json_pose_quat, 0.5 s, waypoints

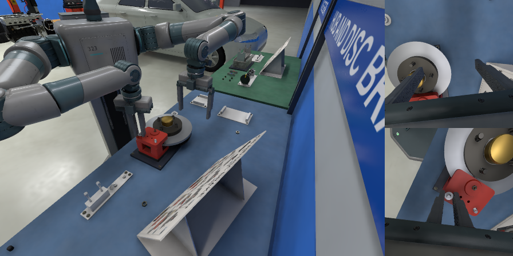R 428 -32 127, -1 0 -100, 70 71 0, 20. L 500 202 180, 0 0 -100, 92 39 0, 126. Base. Camera 1006 -225 607, -60 50 -62, 62 78 2
{"right": {"position": [0.428, -0.032, 0.127], "rotation": [0.004, -0.380, -0.925, 0.000], "gripper": 0.020}, "left": {"position": [0.500, 0.202, 0.180], "rotation": [0.000, -0.553, -0.833, 0.000], "gripper": 0.126}, "base": [0.000, 0.000, 0.000]}

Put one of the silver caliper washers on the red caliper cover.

{"right": {"position": [0.429, -0.032, 0.121], "gripper": 0.034}, "left": {"rotation": [0.001, -0.553, -0.833, 0.000]}}
